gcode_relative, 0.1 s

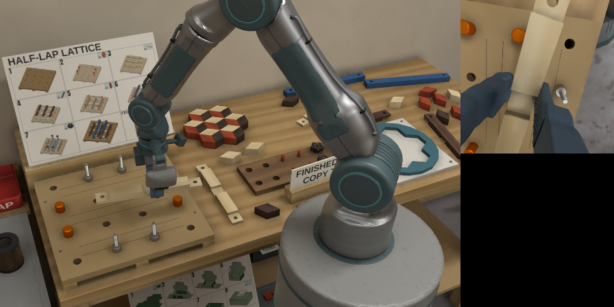R 388 329 139, 1 -1 -100, -99 15 -1, 31. Base. Camera -657 631 1077, 72 -34 -60, -41 -91 2

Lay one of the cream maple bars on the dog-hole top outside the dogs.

G91 G1 X-11.8 Y17.7 Z-7.9 A0.0 B0.0 C2.7 S0.0
